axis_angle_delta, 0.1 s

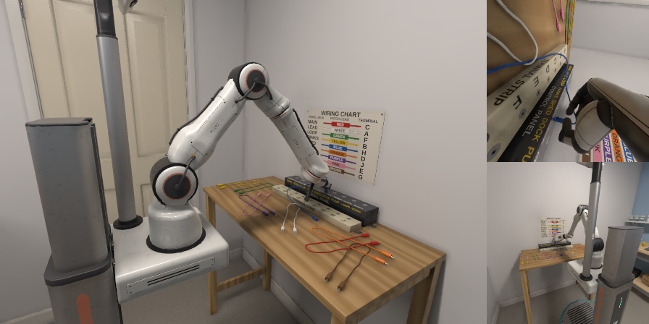R 792 97 101, 88 1 -48, 2 100 5, 0, tips 25 51 154, 26 82 157, 9 61 105, -14 57 94, -30 56 85. Base. Camera -81 -642 472, 48 84 -24, 87 -50 1

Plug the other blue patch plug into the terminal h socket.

position: -2.7 -1.4 0.8; rotation: 0.12 0.99 0.00 3.1; thumb: 0.0 0.3 0.0; index: 0.1 -0.5 0.0; middle: 0.0 0.0 0.0; ring: 0.0 0.0 0.0; little: 0.0 0.0 0.0
base: 0.0 0.0 0.0
